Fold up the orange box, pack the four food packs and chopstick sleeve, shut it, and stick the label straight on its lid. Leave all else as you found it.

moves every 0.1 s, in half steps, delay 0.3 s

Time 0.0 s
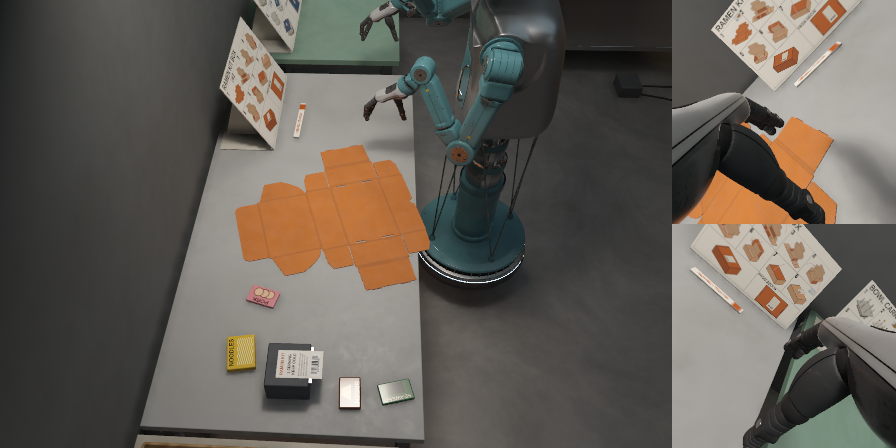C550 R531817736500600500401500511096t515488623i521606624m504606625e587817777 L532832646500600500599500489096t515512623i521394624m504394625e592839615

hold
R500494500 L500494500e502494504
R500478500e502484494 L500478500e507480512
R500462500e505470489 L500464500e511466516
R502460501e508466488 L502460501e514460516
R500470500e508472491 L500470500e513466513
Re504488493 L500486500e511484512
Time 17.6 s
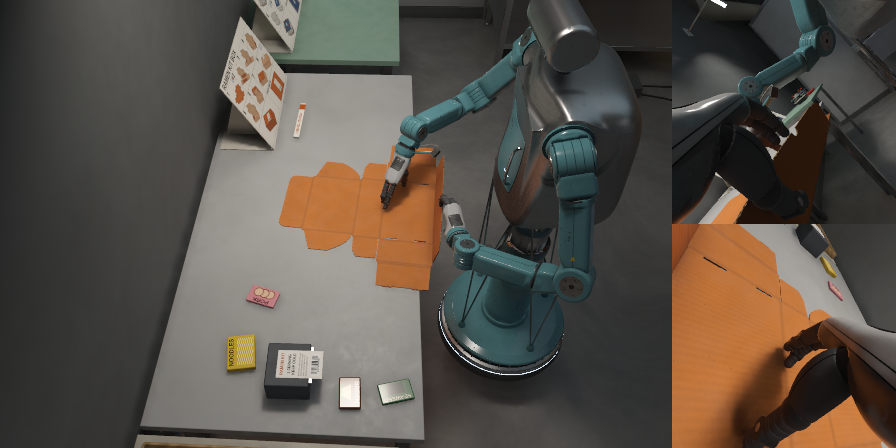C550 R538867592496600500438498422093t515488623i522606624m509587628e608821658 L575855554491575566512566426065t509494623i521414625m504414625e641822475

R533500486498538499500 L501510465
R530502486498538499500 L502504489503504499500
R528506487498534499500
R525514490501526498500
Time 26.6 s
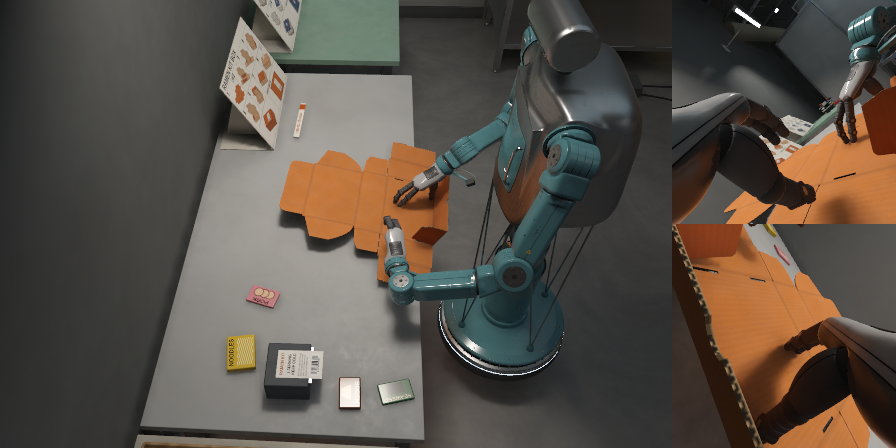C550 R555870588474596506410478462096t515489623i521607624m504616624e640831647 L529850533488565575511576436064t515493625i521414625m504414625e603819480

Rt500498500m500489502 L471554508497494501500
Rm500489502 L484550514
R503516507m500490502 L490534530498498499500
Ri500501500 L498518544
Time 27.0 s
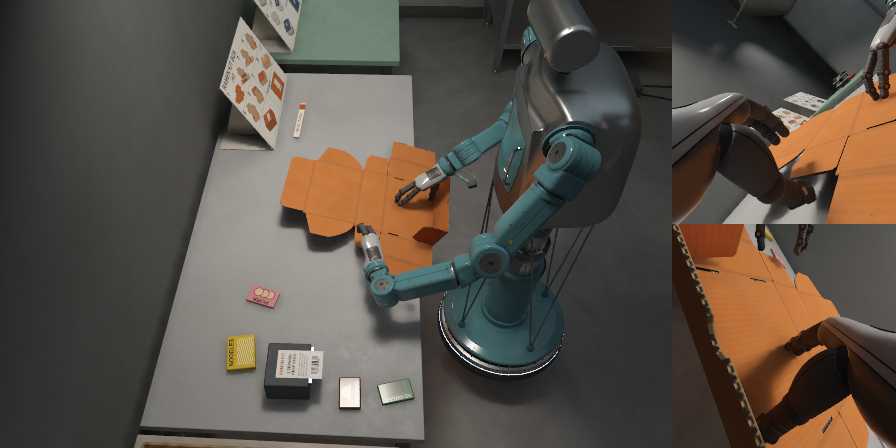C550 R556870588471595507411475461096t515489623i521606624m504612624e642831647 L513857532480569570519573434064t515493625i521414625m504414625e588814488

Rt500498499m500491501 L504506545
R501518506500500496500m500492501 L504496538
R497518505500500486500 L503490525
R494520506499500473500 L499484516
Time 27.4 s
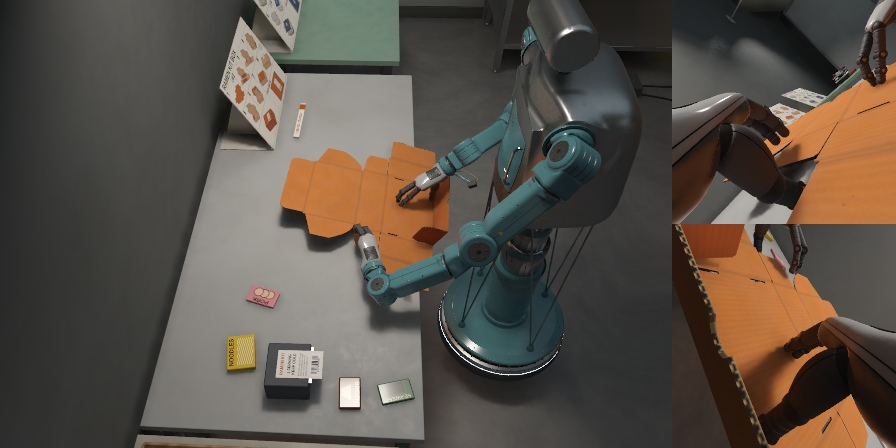C550 R556869588471595506411475461096t515489623i521605624m504607625e642831647 L511863539479569569520572434064t515493625i521414625m504414625e582811495

R492522505497500467500 L498478518
R492526505498498466500t501500500 L499468531500502500500t500499499e516510489
R494528506498498466500t502502500m501496502 L502460552496508500500
R497528505499498468500t502503501m501498502 L506462568494516498500
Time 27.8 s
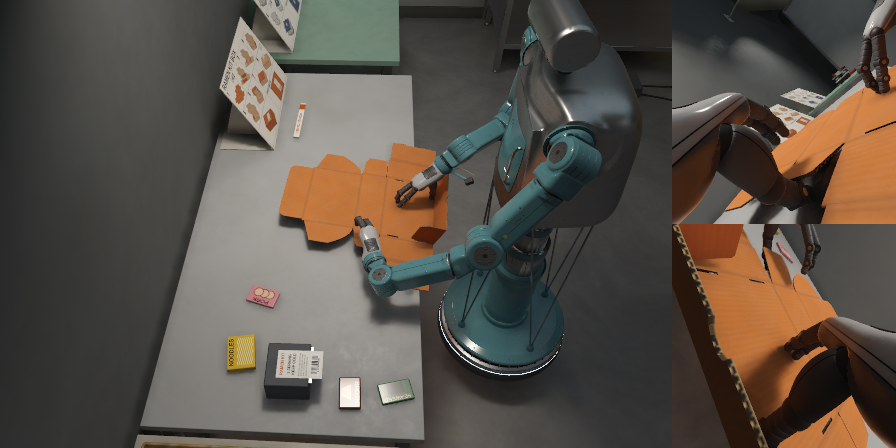C550 R555869588479598505409483462096t515487622i521606624m504605625e638831646 L512861543479569569520572434065t515494625i521414625m504414625e586815495

R500528504500500478500t502504501 L507476581491522499500t501498500
Rt500501501m501501503 L509498585489526498500t501497500
Rm501503503 L510524580488528497500t501496500
Rt499499500m500504502 L509542570487526499500
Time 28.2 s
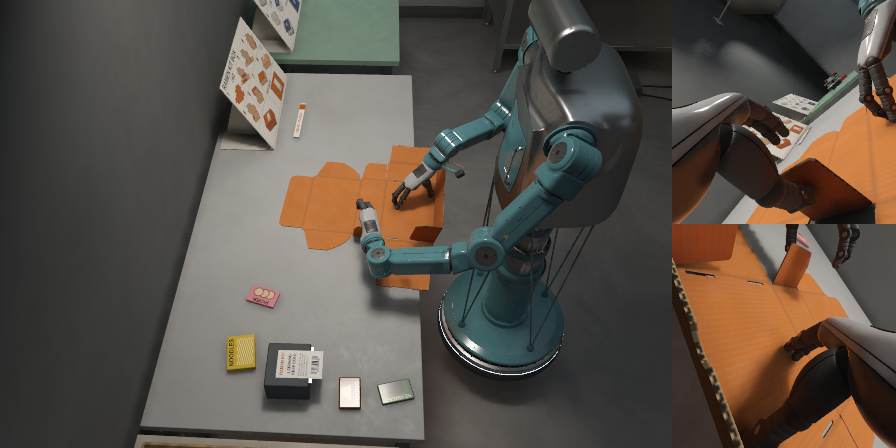C550 R553869588499600502408500461096t516488622i521606624m504601624e629831645 L514853555485572568515570430066t515495624i521414625m504414625e588816495

R507532504504498486500m500506502 L505546551488518500500t501496501
Rm500507502 L501546532491510499500
Rm500507502 L501534517494504498500
Rm500508502 L500518507t500501500
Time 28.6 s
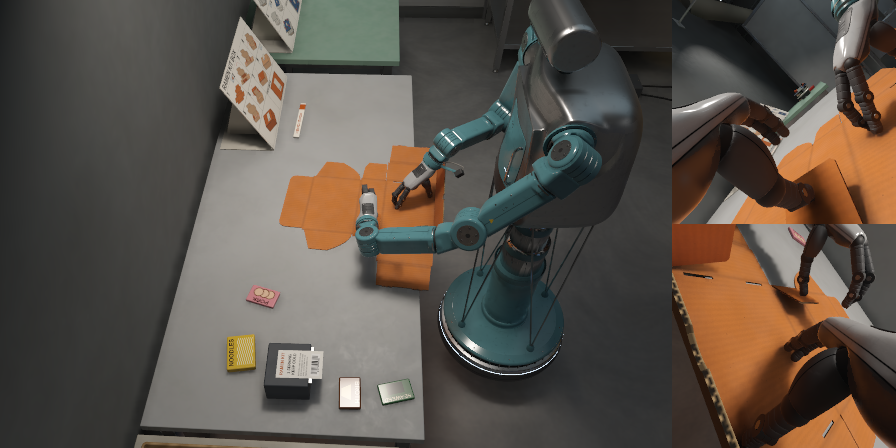C550 R553869588499600501408499462096t516488623i521606624m504601625e629831645 L517858571498578563502563422063t515492624i521414625m504414625e578810507

Rm501509501
Rm501510501 L502514504t500505500
Rm501511501 Lt499507500
Rm501512501 Lt499507501
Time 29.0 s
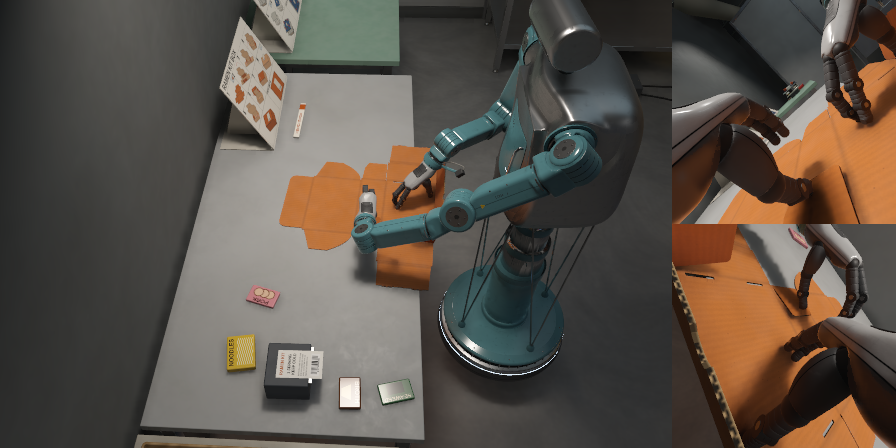C550 R553869588498600501408499462096t516488623i521606624m504602625e629831645 L517862573500580560500560420058t516487624i521414625m504414625e572802516

Rm501512500 L500504496503500499500t499508501
Rm501513499 L499486483t498509500
Rm501514499 L496468466t499509500
L494456446
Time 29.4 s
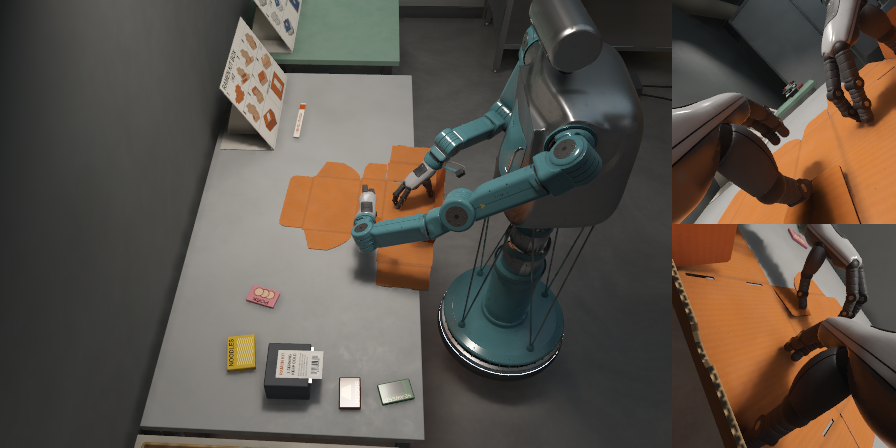C550 R554869588498600501408499462096t516488623i521606624m504602626e629831645 L516862574500580559500559420059t516488624i521414625m504414625e571802516

Rm501515499 L490460431496498500500
L487480427489500498500t500498500
L487498432487500499500t500496500e494484458
Rm500502500 L489504455491500499500t500496500
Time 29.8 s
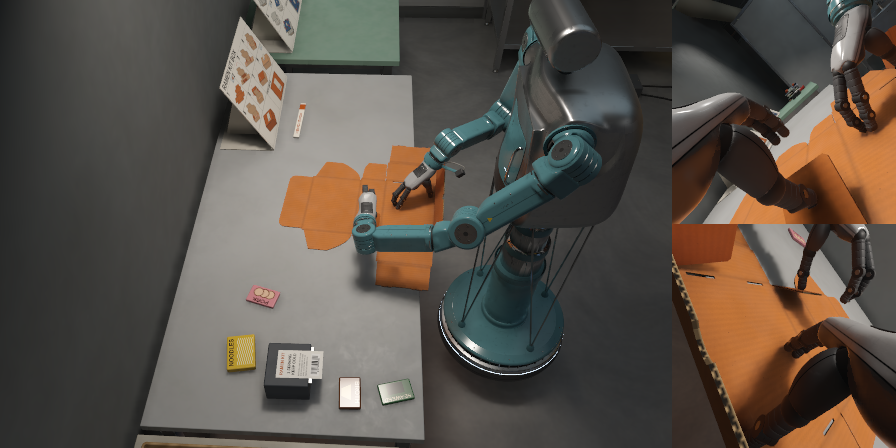C550 R554869588498600501408499462096t516488623i521606624m504608625e629831646 L516856567500580560500560420068t515497625i521414625m504414625e577808506

Rm500500501 L493502481
Rm500498501
Rm500496502 Lt500499500
Rm499495502
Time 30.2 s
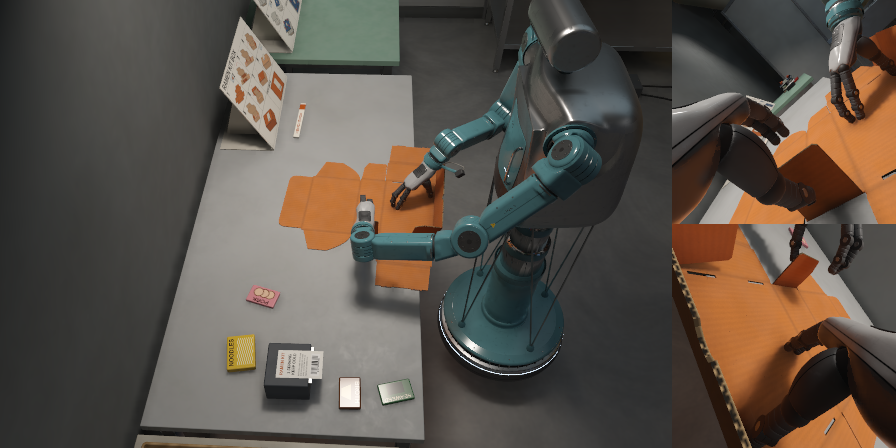C550 R554870588499600501408499462096t515488623i521606624m505615624e629831645 L514853554500585553500553415065t515494625i521414625m504414625e577807497

Rm499494502
Rt499501500m499492502
Rm499491503
Rt500502500m500490503
Rm500488504
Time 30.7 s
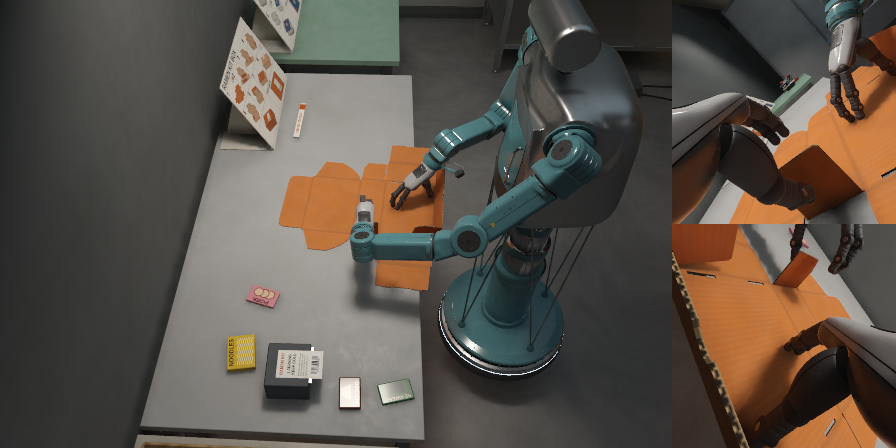C550 R553870587499600501408499461096t515487623i521606624m504614624e629831645 L514853554500585553500553415064t515493625i521414625m504414625e577806497

Rt500503501m500487504
Rt500503501m500486504
Rt500504501m499485504
Rt500504501m499484504
Rt500504501m499483505
Rt500504501m500482505
Rm500481504
Rm500481504
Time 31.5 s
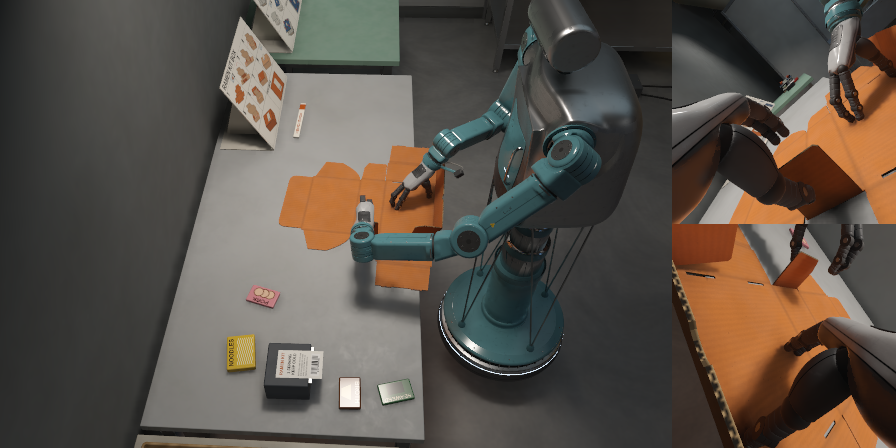C550 R553870587499600501408499461096t515490623i521606624m504612624e629831645 L514853554500585553500553415064t515493625i521414625m504414625e577806497

Rt501503500m500480503
Rt501502500m500479503
Rt501501499m500478503
hold
Rt500501500m500478503
Rt500501501m500477503
hold
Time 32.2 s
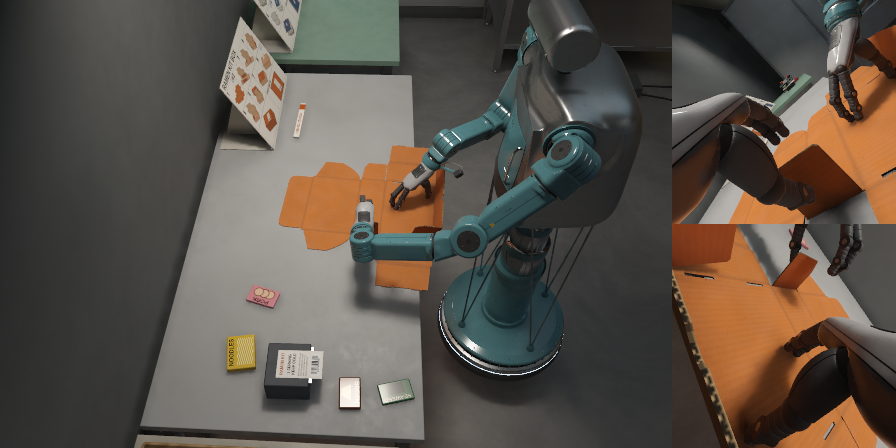C550 R552869587499600501408499461096t516492623i521606624m504610625e628831645 L514853554500585553500553415064t515493625i521414625m504414625e577806497

Rm500476503
Rm500476503
Rm500475503
Rm500474503
hold
Rm500474503
Rm500473503
hold
Rm500473502
Rm500472502
hold
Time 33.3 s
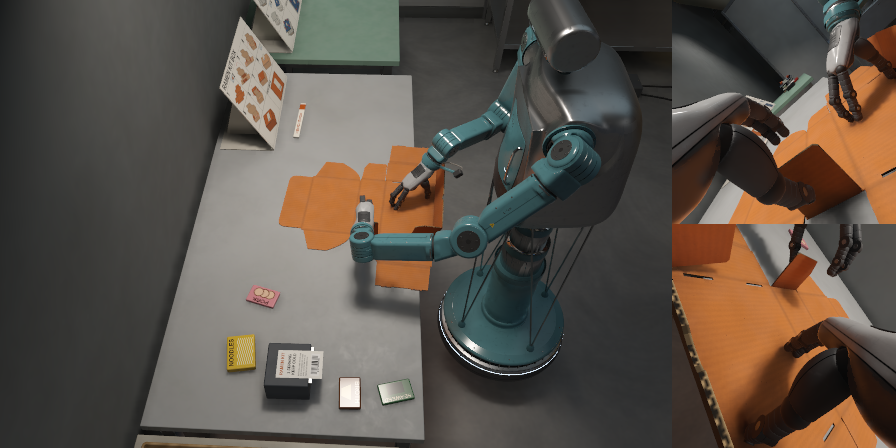C550 R552869587498600501408499461096t516493623i521606624m504609625e628831645 L514853554500585553500553415064t515493625i521414625m504414625e577806497

Rt499497500m500480502
Rt499495500m500481502
Rm500482502
Rm500482502
Rm500483502
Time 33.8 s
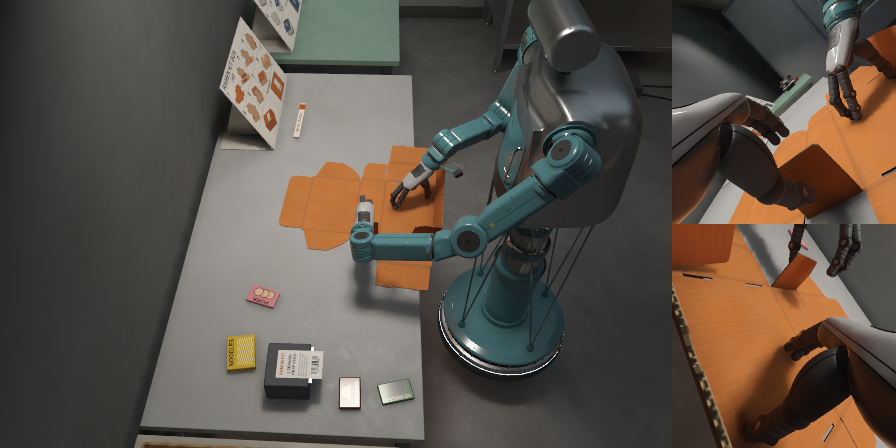C550 R552869587498600501408499461096t516492624i521606624m504603625e628831645 L514853554500585553500553415064t515493625i521414625m504414625e577806497

hold
Rm500484503
Rm500485503 L503498485502500501500
L510490454509498501500
Rm500485503 L520484425516496501500
Rm500486503 L529484407520494499500
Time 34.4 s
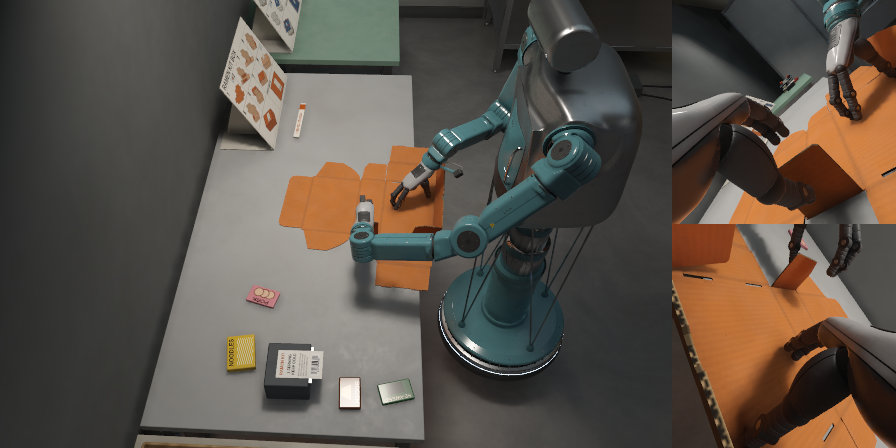C550 R552869587498600501408499461096t515488623i521606624m504603625e628831645 L514853554500585553500553415064t515493625i521414625m504414625e577806497

L543492404519496500500
L561504413514496500500
Rm500487503 L573514421510498499500
L578518427507498500500
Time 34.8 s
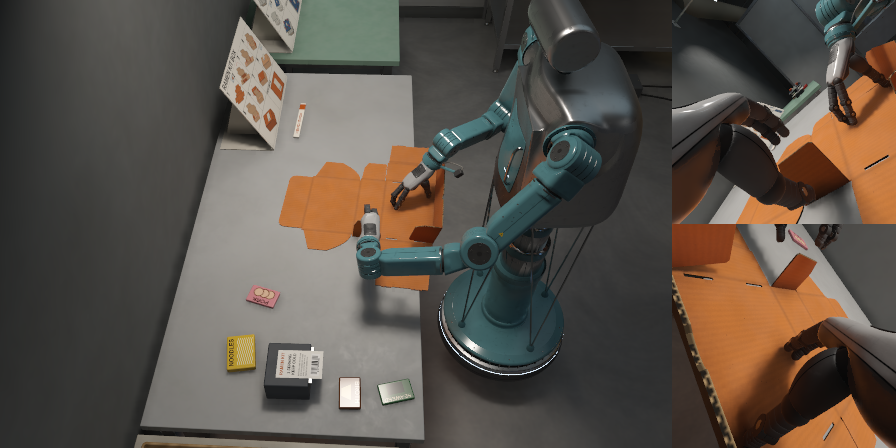C550 R552869587498600501408499461096t515488623i521606624m504604626e628831645 L517851543498580560501560420064t515493625i521414625m504414625e583809488

Rm500487502 L578520427507498500500e573508447
L580522428507498500500e570502450
Rm500488502 L576526430507500500500
L573536435507500500500
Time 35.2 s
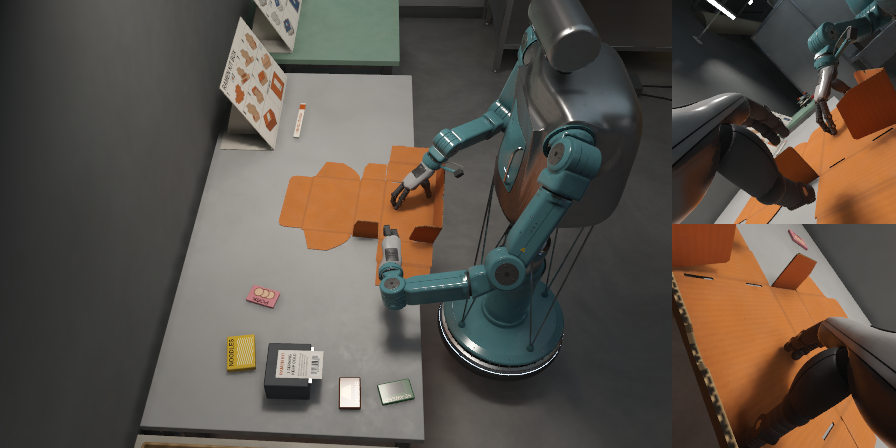C550 R552869587498600501408499461096t515488623i521606624m504605626e629831645 L532852523496574567503567426064t515493625i521414625m504414625e598814476

L559556450506500499500
L533580474
Rm500489503 L513580506501500498500
L504552534
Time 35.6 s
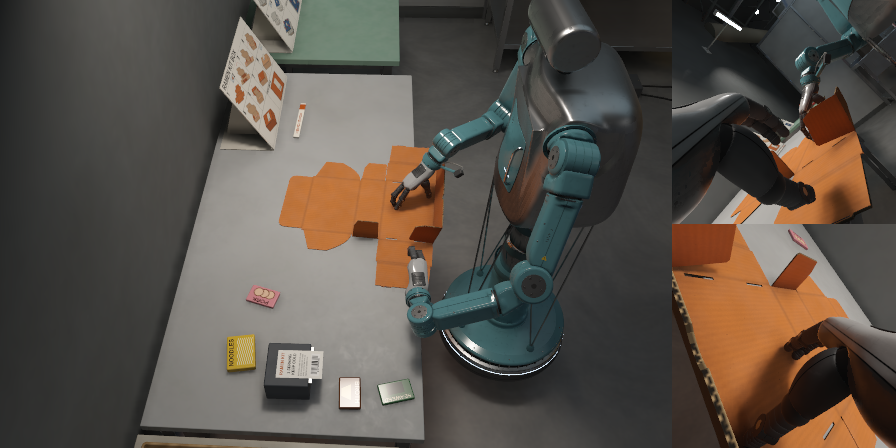C550 R553869587498600501408499461096t515488623i521606624m504605625e629831645 L547856510495571570504570429064t515493625i521414625m504414625e612814467

L503514543
L502480534
L500454522
Rm501489503 L497432515e539488466
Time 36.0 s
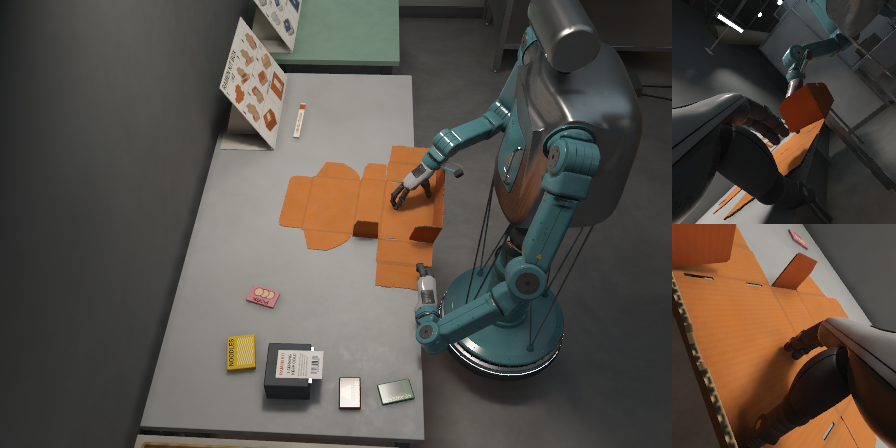C550 R553869587498600501408499461096t515488623i521606624m504605625e629831645 L554871508495569572505572431064t515493625i521414625m504414625e609817473

Rm501490503 L494418520e537482462
L494412532496500500500
L497412546491500499500
L500416559488500500500
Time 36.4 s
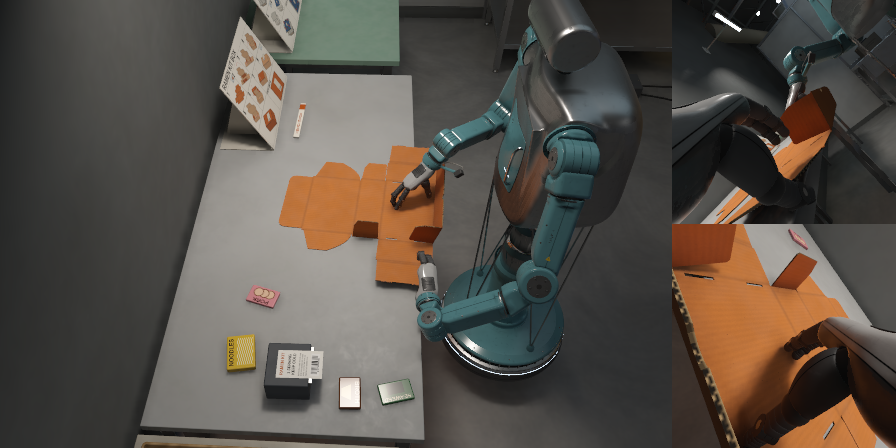C550 R553869587498600501408499461096t515488623i521606624m504605625e629831645 L554862513495570571505571430065t515494625i521414625m504414625e616817469

Rm500490503 L500424569487500499500t500498499
L504436579484500499500
Rm500490503 L506448583481500500500
Rm500491503 L507460581484500499500
